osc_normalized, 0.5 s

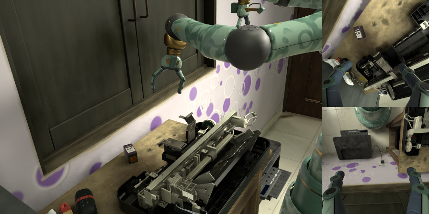R 358 9 310, 0 0 -100, 0 100 0, 83, tips 0 -50 96, 0 49 97. L 429 348 227, 13 23 -97, -72 -64 -25, 63, tips 0 37 96, 0 -37 97. Camera -52 966 560, 57 -69 -44, -79 -60 -7

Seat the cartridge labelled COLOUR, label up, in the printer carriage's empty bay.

[-0.001, 0.001, -0.094, 0.000, 0.000, 0.000, -1.00, 0.000, 0.000, 0.000, 0.000, 0.000, 0.000, -0.005, 0.001, -0.097, 0.000, 0.000, 0.000, -0.53, 0.000, 0.000, 0.000, 0.000, 0.000, 0.000]
